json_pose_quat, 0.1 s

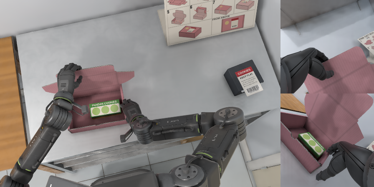R 396 -107 88, 11 10 -99, 98 16 12, 70, tips 12 -2 105, 18 80 106, 4 80 104, -10 81 102, -23 81 90. L 539 28 282, 51 -40 -76, -82 4 -58, 20, tips 13 -23 104, 18 -56 105, 3 -56 105, -10 -56 102, -23 -58 92. Base. Camera 83 -88 1402, 28 -7 -96, -23 -97 0
{"right": {"position": [0.396, -0.107, 0.088], "rotation": [0.007, 0.645, 0.760, 0.074], "gripper": 0.070, "thumb": [0.012, -0.002, 0.105], "index": [0.018, 0.080, 0.106], "middle": [0.004, 0.080, 0.104], "ring": [-0.010, 0.081, 0.102], "little": [-0.023, 0.081, 0.090]}, "left": {"position": [0.539, 0.028, 0.282], "rotation": [0.073, -0.603, 0.718, -0.340], "gripper": 0.020, "thumb": [0.013, -0.023, 0.104], "index": [0.018, -0.056, 0.105], "middle": [0.003, -0.056, 0.105], "ring": [-0.010, -0.056, 0.102], "little": [-0.023, -0.058, 0.092]}, "base": [0.000, 0.000, 0.000]}

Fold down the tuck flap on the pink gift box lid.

{"right": {"position": [0.396, -0.108, 0.083], "rotation": [0.000, 0.646, 0.760, 0.067], "thumb": [0.012, -0.003, 0.105], "middle": [0.003, 0.080, 0.105], "little": [-0.023, 0.082, 0.089]}, "left": {"position": [0.540, 0.028, 0.280], "rotation": [0.073, -0.603, 0.718, -0.339], "thumb": [0.013, -0.022, 0.105]}}
